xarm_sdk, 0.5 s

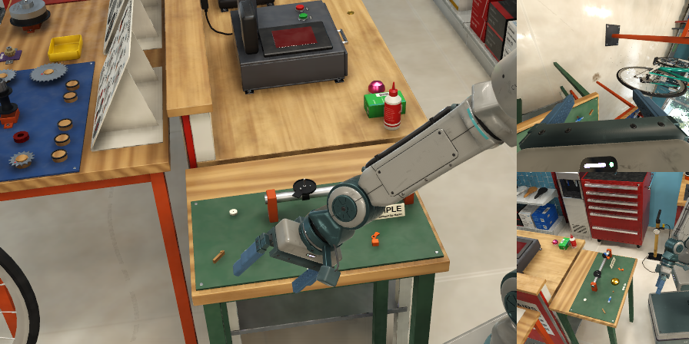R 329 344 216, 39 50 -77, 18 78 60, 110. Camera -450 691 1080, 73 -32 -60, -46 -89 -8
arm.set_servo_cartesian([328.8, 344.0, 216.1, 142.0, 12.6, 157.5])
arm.set_gripper_position(850)

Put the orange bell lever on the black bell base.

arm.set_servo_cartesian([428.8, 268.2, 194.8, 140.6, -23.0, 94.5])
